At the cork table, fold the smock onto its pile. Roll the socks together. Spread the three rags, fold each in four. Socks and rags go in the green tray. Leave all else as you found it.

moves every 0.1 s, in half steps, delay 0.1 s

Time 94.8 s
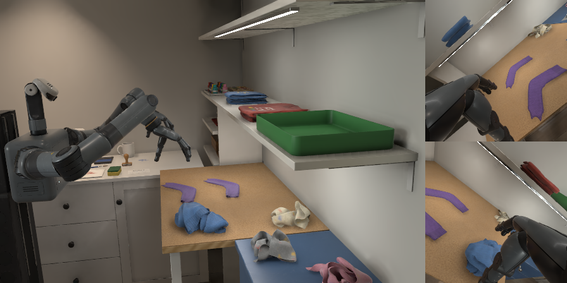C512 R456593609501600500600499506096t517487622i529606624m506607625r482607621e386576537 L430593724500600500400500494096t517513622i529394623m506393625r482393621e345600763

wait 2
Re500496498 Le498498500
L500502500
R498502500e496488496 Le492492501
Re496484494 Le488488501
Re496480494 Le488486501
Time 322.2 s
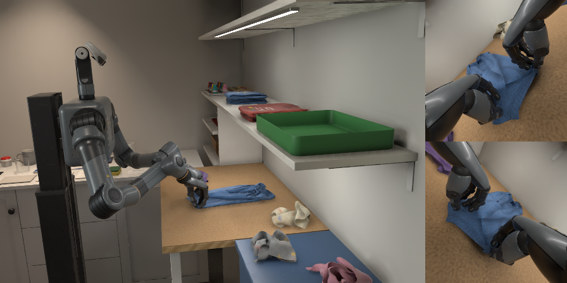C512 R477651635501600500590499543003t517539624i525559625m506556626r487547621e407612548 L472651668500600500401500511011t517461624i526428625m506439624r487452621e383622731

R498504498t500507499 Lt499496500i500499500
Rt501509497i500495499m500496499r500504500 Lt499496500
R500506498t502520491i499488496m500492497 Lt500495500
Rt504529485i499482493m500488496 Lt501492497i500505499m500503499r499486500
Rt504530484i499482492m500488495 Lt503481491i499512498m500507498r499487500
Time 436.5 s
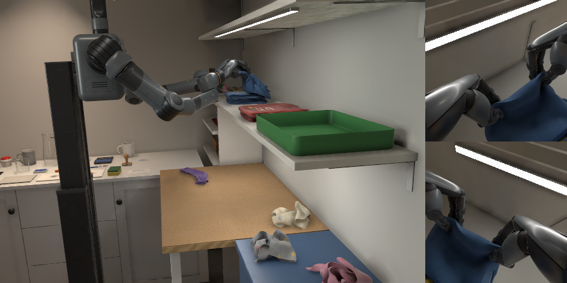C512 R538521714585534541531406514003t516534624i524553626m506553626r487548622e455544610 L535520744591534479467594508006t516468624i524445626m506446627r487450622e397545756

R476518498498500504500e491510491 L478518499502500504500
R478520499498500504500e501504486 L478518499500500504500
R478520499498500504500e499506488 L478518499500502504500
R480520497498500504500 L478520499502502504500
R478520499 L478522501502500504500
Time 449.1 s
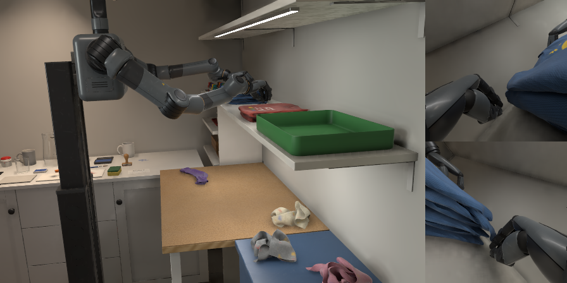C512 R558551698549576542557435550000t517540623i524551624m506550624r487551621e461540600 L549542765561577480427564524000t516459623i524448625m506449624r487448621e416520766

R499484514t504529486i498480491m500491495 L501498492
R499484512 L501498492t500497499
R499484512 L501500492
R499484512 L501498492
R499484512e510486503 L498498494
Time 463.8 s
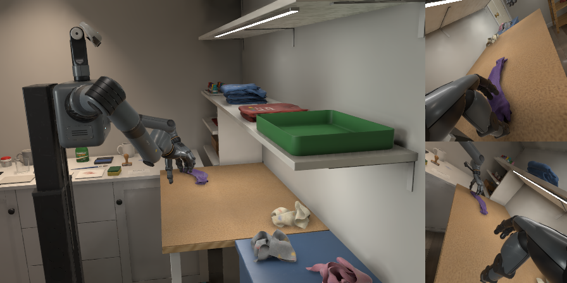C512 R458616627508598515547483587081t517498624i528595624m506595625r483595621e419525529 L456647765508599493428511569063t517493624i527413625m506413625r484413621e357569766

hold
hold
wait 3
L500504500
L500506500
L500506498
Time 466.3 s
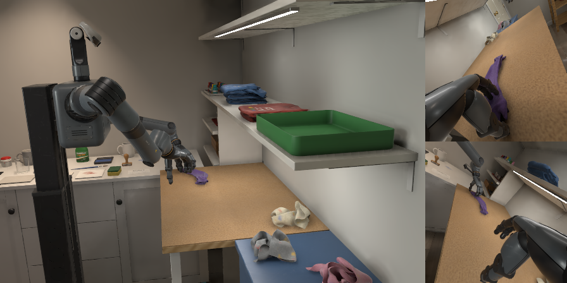C512 R458616627508598515547483587081t517498624i528595624m506595625r483595621e419525529 L456650765508599494428510569064t517494623i527413625m506413625r484413621e359571765

Lt500494500i499505500m500505500r500504500
Lt500492501
Li499505500m500505500r500505500
L500508498i500505500m500505500r500505500
L500508498t500494500i500505500m500505500r500505500
R502500500 Lt500495500i500505500m500505500r500505500
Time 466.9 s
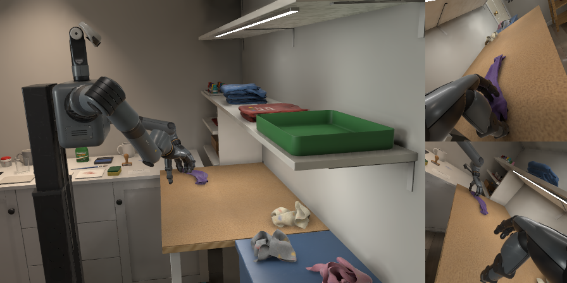C512 R458616627508598515547483587081t517498624i528595624m506595625r483595621e419525529 L456650765508600494428510569057t517493624i527419625m506419625r484418621e358571765

Li500505500m500506500r500505500
L500506498t500494500i500505500m500506500r500505500
Li500505500m500506500r501506500
Li500505500m500506500r501506500
Li500505500m500506500r501506500
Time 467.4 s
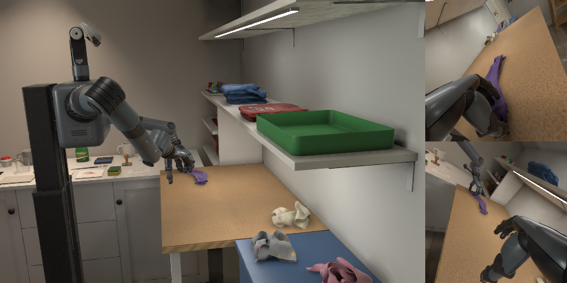C512 R458616627508598515547483587081t517498624i528595624m506595625r483595621e419525529 L456650765507600494428510569049t516493624i526426625m506427625r485425621e358571765

Lt500493500i500505500m500506500r501506500
Li500505500m500506500r501506500
Li500505500m500506500r501506499
L500508498t500492500i500505500m500506500r501506499
Li499505500m500506499r501506500
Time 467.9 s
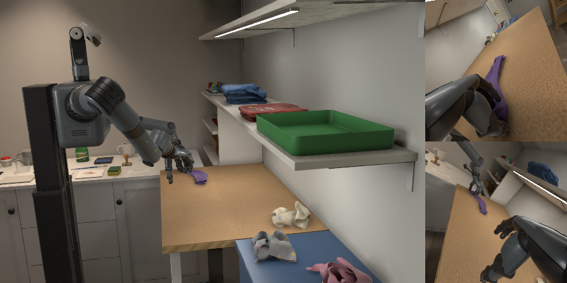C512 R458616627508598515547483587081t517498624i528595624m506595625r483595621e419525529 L456650765508600494428510569040t516492624i525434625m506437625r486436621e358571765

Lt500491500i499506500m500506499
L502506498t501490500i499506500m500506500r500505500
Li499506500m500505500r501506500
Lt501490500i499507500m500505500r501506500
Lt500490500i499507500m500506500r500505500
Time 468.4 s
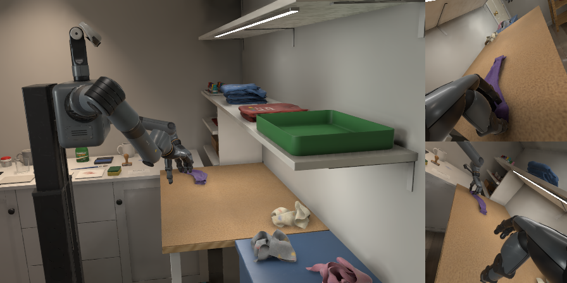C512 R458616627508598515547483587081t517498624i528595624m506595625r483595621e419525529 L456650765508600494428510569028t516487624i525441625m506445625r487444621e359571765

L498508500t500490500i499508499m500506500r501506500
Lt500490500i499509498
Lt500489500m500504499
Lt500490500r500502499
Lt500489499
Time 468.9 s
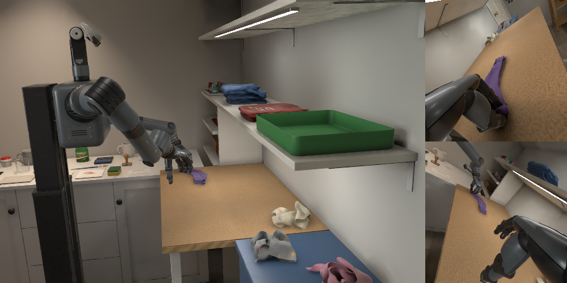C512 R458616627508598515547483587081t517498624i528595624m506595625r483595621e419525528 L456650765508599493428511569009t516477624i524451625m506451625r487451621e359572765

Lt501488499
Lt501488499
Lt501490499
Lt501493499
Lt502482495i499508497m500505498
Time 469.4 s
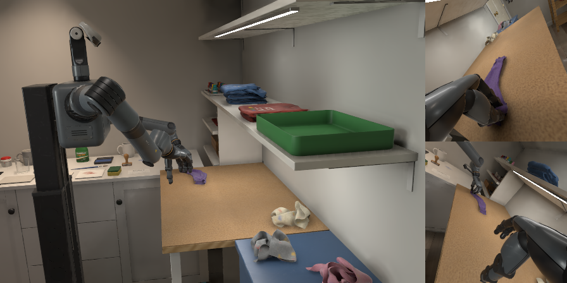C512 R458616627508598515547483587081t517498624i528595624m506595625r483595621e419525529 L456650765508599493428511569001t516469625i524451624m506451625r487453621e358572765

Lt503471489i499514494m500508496
Lt505463484i498519491m500510494
Lm500510494
hold
hold
hold
L498508500
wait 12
L500500500502500502500
L500500498504500506500
L502496498505498508500
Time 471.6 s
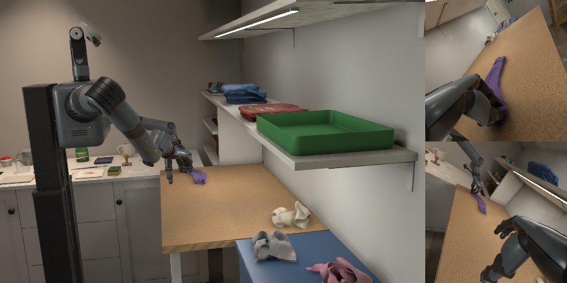C512 R458616627508598515547483587081t517498624i528595624m506595625r483595621e419525529 L456650765507600494428509569000t515467625i524452624m506452625r487453621e358571765

L502488496509498511500
L504482494513500513500
L509480493513500515500
L511480493513500517500
L511484493515500517500
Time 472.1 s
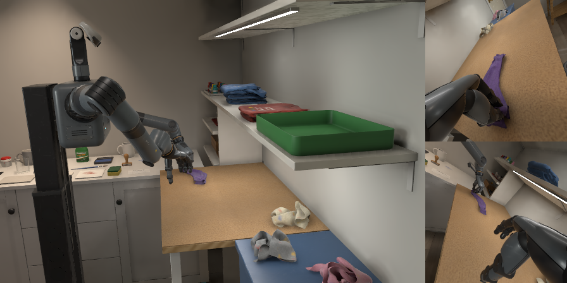C512 R458616627508598515547483587081t517498624i528595624m506595625r483595621e419525529 L457647764495600504427493568000t515467625i524452624m506452625r487453621e361566767

L511486491515500517500
L509486491515500515500
L509490491513502513500
L509494493511502511500
L506496494507500509500
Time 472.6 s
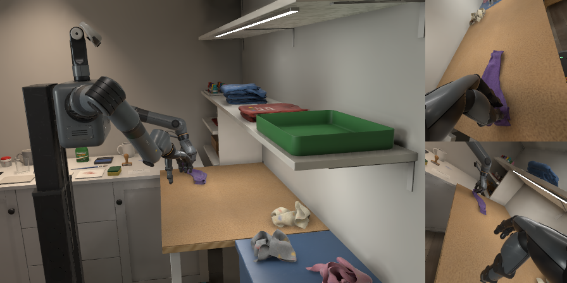C512 R458616627508598515547483587081t517498624i528595624m506595625r483595621e419525529 L459643762481597518430474567000t515467625i524452624m506452625r487453621e368564769

L504496496506500506500
hold
hold
hold
hold
L502500498502500502500
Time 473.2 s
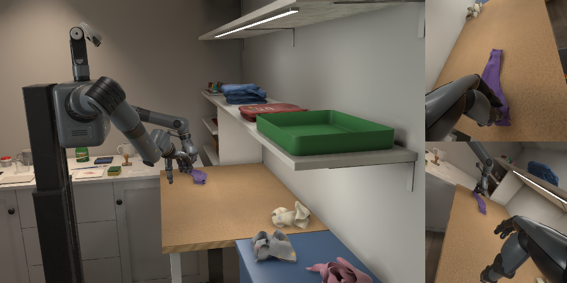C512 R458616627508598515547483587081t517498624i528595624m506595625r483595621e419525529 L460643761477595521431469566000t515467625i524452624m506452625r487453621e371564768

L502500498506500506500
L504498496509500509500
L506496496511500511500
L506498494513500515500
L507498492515500517500
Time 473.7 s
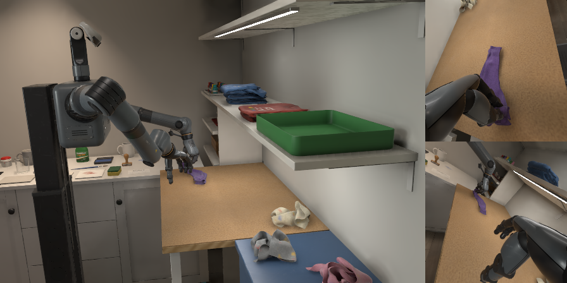C512 R458616627508598515547483587081t517498624i528595624m506595625r483595621e419525529 L460642761470591528434459563000t515467625i524453624m506452625r487453621e374564768

L509498493517500517500
L509500493517500517500
L507502492517500517500
L507502492517502517500
L506500494519502517500
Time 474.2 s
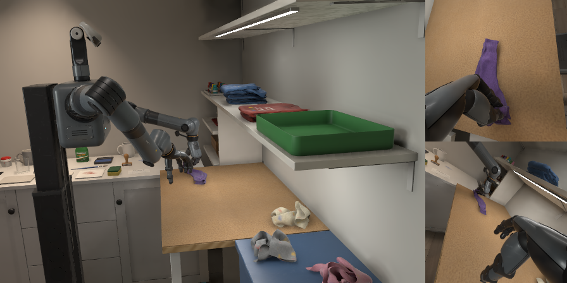C512 R458616627508598515547483587081t517498624i528595624m506595625r483595621e419525529 L462642760456580541442440555000t515467625i523453624m506452625r487453621e384567765

L509502493517500517500
L509504493517500517500
L507506492517500517500
L507506492517500517500
L507508492517500519500
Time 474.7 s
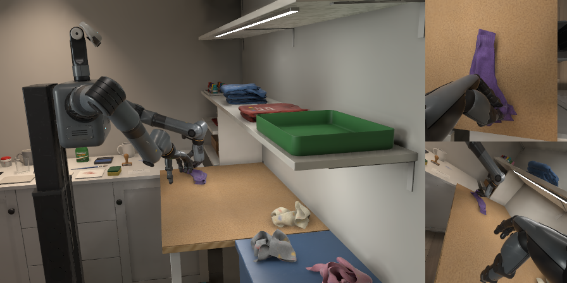C512 R458616627508598515547483587081t517498624i528595624m506595625r483595621e419525529 L463642758445565552452424545000t515467625i523453624m506452625r487453621e395570759

L507508492517500519500
L509510493517502517500
L506510494515502513500
L504508494511500511500
L504504496509500509500
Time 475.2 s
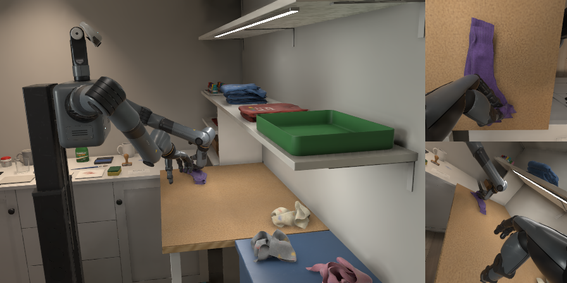C512 R458616627508598515547483587081t517498624i528595624m506595625r483595621e419525529 L465644757435546561467411531000t514467624i523453624m506452624r487453621e406573751

L502504498506502506500
L500502498504502504500
L500500500
hold
hold
hold
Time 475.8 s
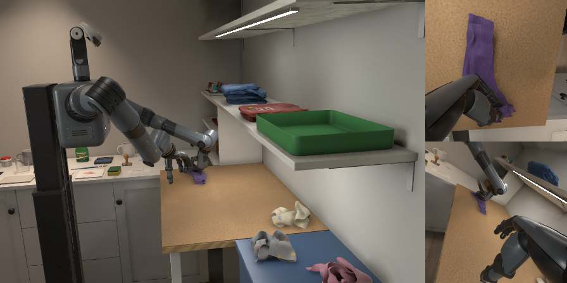C512 R458616627508598515547483587081t517498624i528595624m506595625r483595621e419525529 L465645757434540563471408527000t514467624i523453624m506452624r487453621e410574748

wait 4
L500502498
L502504496
L506506494502498502500
L509506493
L506506494502500502500
L504504496
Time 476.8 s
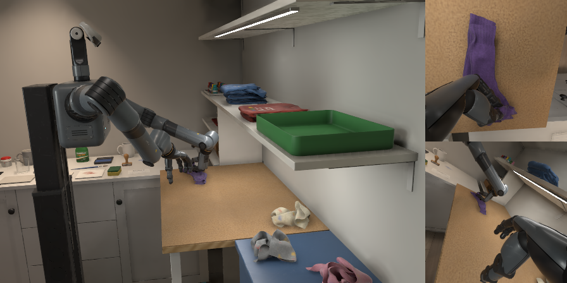C512 R458616627508598515547483587081t517498624i528595624m506595625r483595621e419525529 L466646755433539563472408527000t514467624i523453624m506452624r487453621e412575745

hold
hold
hold
L500500500t506465485i499516492m500509495
L502498498500500502500t505476491i500506497m500501498r499493501
L502498496t503496497i501489500m500486501r499487501
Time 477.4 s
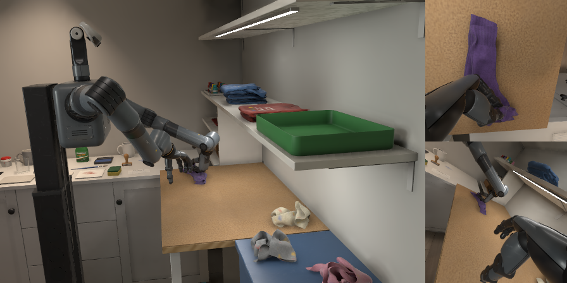C512 R458616627508598515547483587081t517498624i528595624m506595625r483595621e419525529 L467647755433538563472408526000t514467624i523453624m506452624r487453621e413575744

L504496494t502509499i502481501m500481501r498476502
L504496494t502513500i502479500m500485500r499484500
L504498494500502500500t501513501i502484500m500484499r499490499
L506500494t500505500i501493500m500484499
L509500493t500501500i500499500m500484500
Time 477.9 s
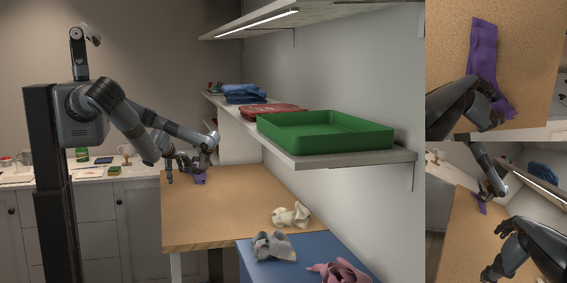C512 R458616627508598515547483587081t517498624i528595624m506595625r483595621e419525529 L468645754432538563473407526022t517474623i525433625m506439624r486432622e413575744

L509502491m500485501
L509504489m500487501
L509506489m500488501
L509506491m500489502
hold
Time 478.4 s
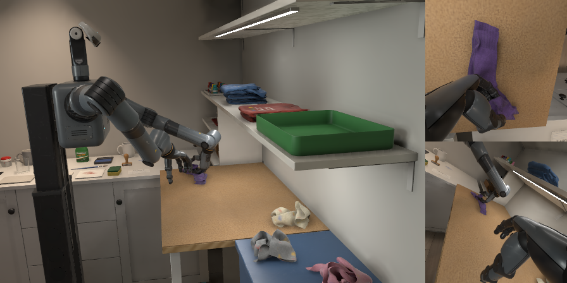C512 R458616627508598515547483587081t517498624i528595624m506595625r483595621e419525529 L469644753433538564472407526031t517477623i526430624m506430623r485430621e414574743

Lm500490502
L502506496
Lm500492501
hold
L504506494t500505500i500495500m500488500r500495500
L509504491t500510500i501490500m500482499r499490500
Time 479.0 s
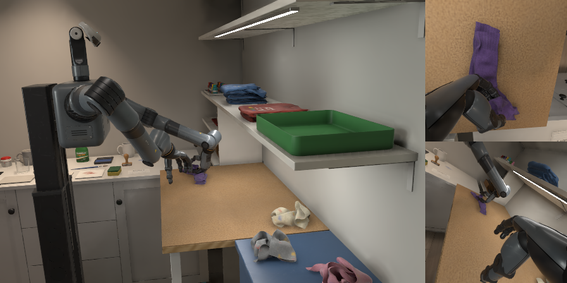C512 R458616627508598515547483587081t517498624i528595624m506595625r483595621e419525529 L469644753433538564472407526032t517477623i526430624m506428625r485430621e415574743

L515500485498500500500t500509500m500480499
L522496477494500498500m500481499
L524490474490500493500m500483500
L517478481485500487500
L507468492481500481500m500491500
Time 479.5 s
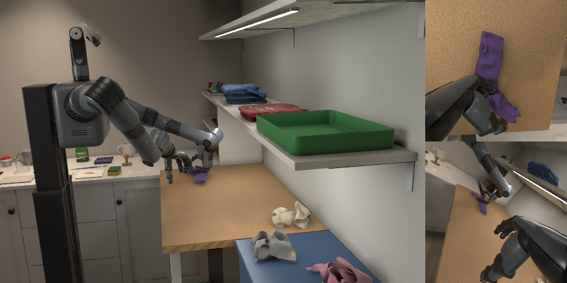C512 R458616627508598515547483587081t517498624i528595624m506595625r483595621e419525529 L473642749434542562470409529052t517486623i527420624m506415624r484420621e416574742

L496462504478500476500m500498500
L491462509476500476500m500510500
L487466511476498476500m500513500e444480552
L487474509478498476500
L489480509478500476500m500505500
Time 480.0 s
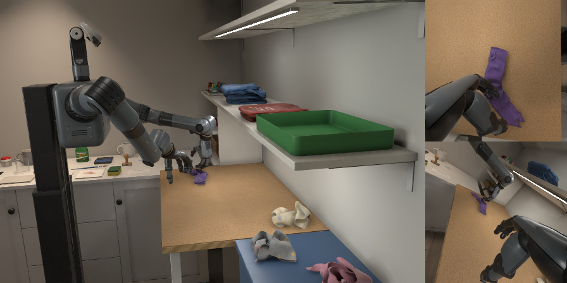C512 R458616627508598515547483587081t517498624i528595624m506595625r483595621e419525528 L473634749446567551452426546053t517487623i527420624m506414624r484420621e404570755

L489484511478500476500
L485490513478498476500
L483496515478498476500
L479498519476500476500
L476500522476500476500
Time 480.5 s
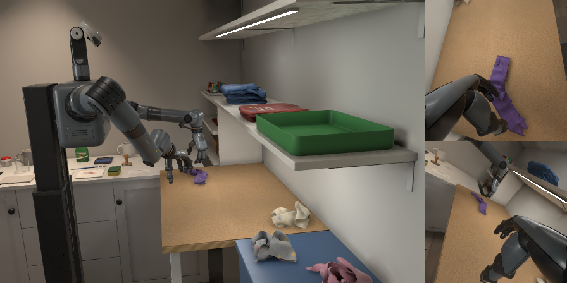C512 R458616627508598515547483587081t517498624i528595624m506595625r483595621e419525529 L470630751463586534437450560051t517487623i527420624m506419624r484420621e387567764

L474502526478500476500
L472502528478500476500
L470504530478498476500
L468506530477498478500
L470506528481500481500
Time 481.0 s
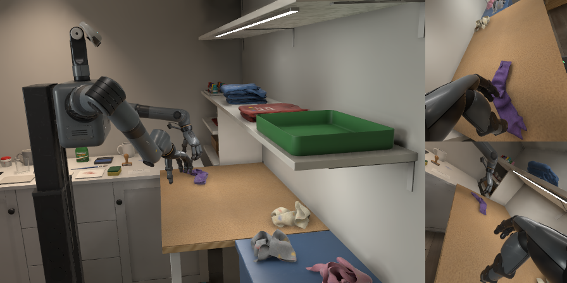C512 R458616627508598515547483587081t517498624i528595624m506595625r483595621e419525529 L464631757483597516430477567050t517487623i527420624m506419624r484420621e368563769

L476506522485500485500
L483506517489500489500
L487506511493500491500
L494504506
hold
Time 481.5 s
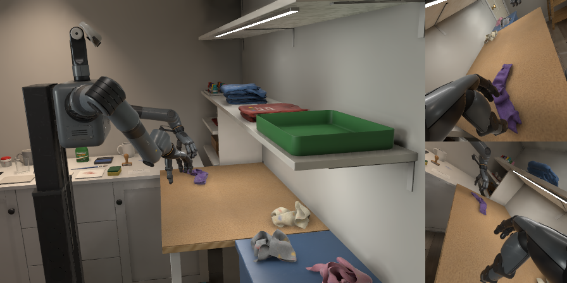C512 R458616627508598515547483587081t517498624i528595624m506595625r483595621e419525529 L458633763499600500428499569050t517487623i527420624m506419624r484420621e358563768

hold
L496506502t500499500i500501500r500501500
L492512505t500498500r500502500
L487520509t501492499i500504500m500502500
L485526511t500499500i500501500m500500501
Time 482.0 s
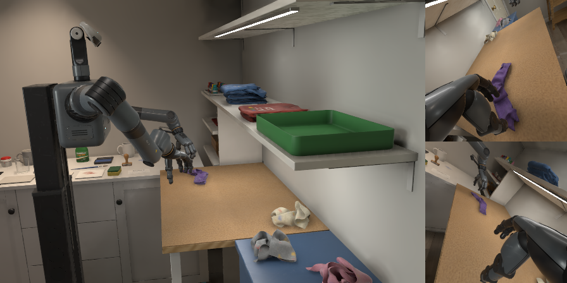C512 R458616627508598515547483587081t517498624i528595624m506595625r483595621e419525529 L457635764499600500428499569049t517485623i527421624m506419624r485421621e357564768

L487536509t500493500i500504500m500502500
L489544507t500503500i500500501m500502500e500514494
L492542505t500502500m500502500e502514494
L496534502i500499500e504514494
L498526502
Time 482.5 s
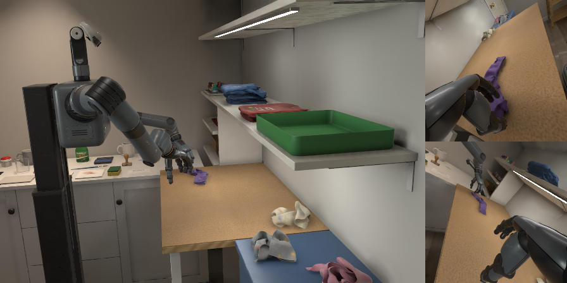C512 R458616627508598515547483587081t517498624i528595624m506595625r483595621e419525529 L454645766499600500428499569045t517483623i526422625m506422624r485422621e357567767

L498518502
L500510500
L500502498
hold
hold
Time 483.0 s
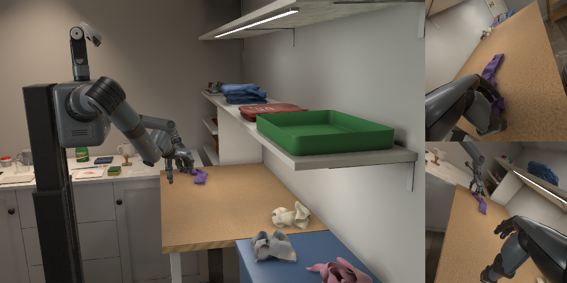C512 R458616627508598515547483587081t517498624i528595624m506595625r483595621e419525529 L454648766499600500428499569045t517484623i526423625m506422625r485422621e358570766

L500500500
L500502500
L500506500
L500506500
L500506500
L498506500
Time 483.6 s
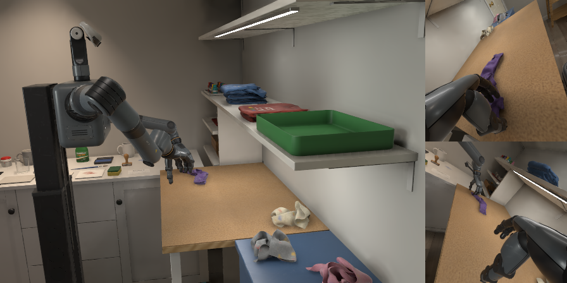C512 R458616627508598515547483587081t517498624i528595624m506595625r483595621e419525529 L454649766499600500428499569045t517484623i526423625m506422625r485422621e358570765

L498506500
L500504500
hold
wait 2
L500502500
L498504500
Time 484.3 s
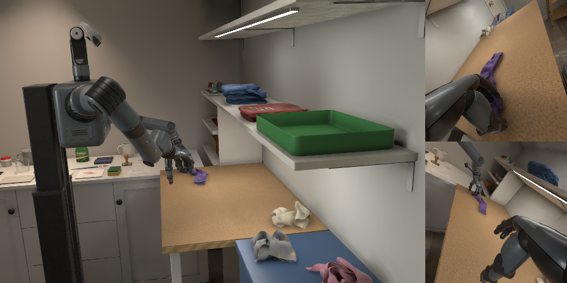C512 R458616627508598515547483587081t517498624i528595624m506595625r483595621e419525529 L454650766499600500428499569045t517484623i526423625m506422625r485422621e358571765

L498506500
L500506500
L500508500
Li500499500
hold
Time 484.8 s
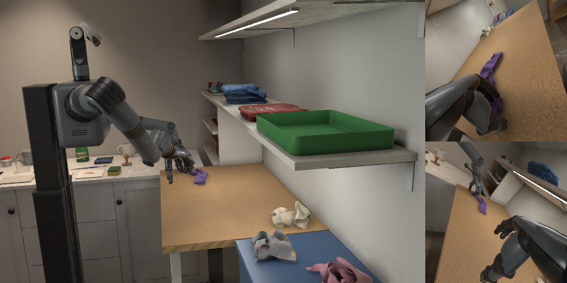C512 R458616627508598515547483587081t517498624i528595624m506595625r483595621e419525529 L454651766500600500428500569045t517484623i526423624m506422624r485422621e359571765

hold
Lt500495500i500504500m500505500r500505500
hold
Li500504500m500505500r500505500
Lt500496500i500504500m500505500r500505500
Li500504500m500505500r500505500
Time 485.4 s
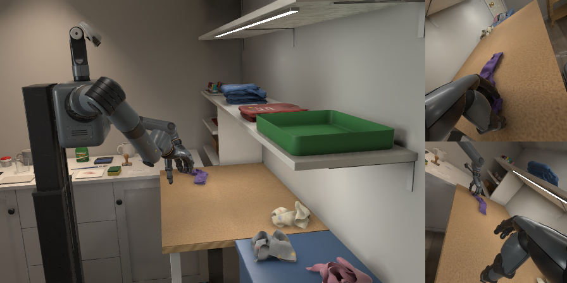C512 R458616627508598515547483587081t517498624i528595624m506595625r483595621e419525528 L454651766500600500428500569037t517480623i526425624m506427625r485427621e359571765

Lt500497500i500504500m500505500r500505500
Lt500497500i500505500m500505500r500505500
Lt500497500m500505500r500505500
Lt500497500m500505500r500505500
Lt500497500i500505500m500506500r500505500
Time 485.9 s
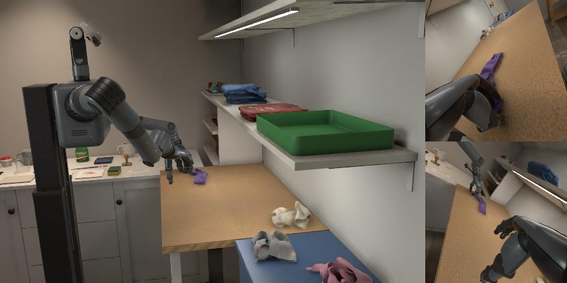C512 R458616627508598515547483587081t517498624i528595624m506595625r483595621e419525528 L454651765500600500428500569028t517475623i526427625m506434625r486435621e359571765

Lt500496500i500505500m500506500r500505500
Li500505500m500506499r500505500
Lt500496500i499506500m500507499r500505500
Lt500496500i499506500m500507499r500505500
Lt500496500i500502499r500505500
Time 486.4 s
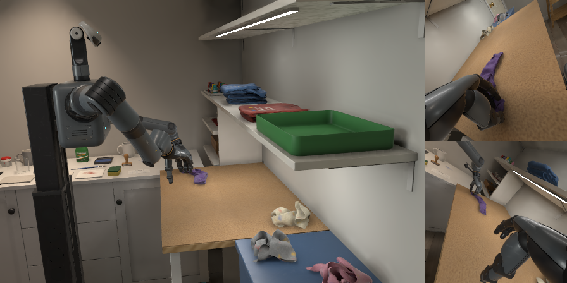C512 R458616627508598515547483587081t517498624i528595624m506595625r483595621e419525528 L455651765500600500428500569020t517471623i526430625m506440625r486441621e359571765

Lt500496500i500501499m500506500r500505500
Lt500496500m500505500r500505500
L496508502t500496500m500501500r500505500
Lt500496500r500505500
Lt500496500
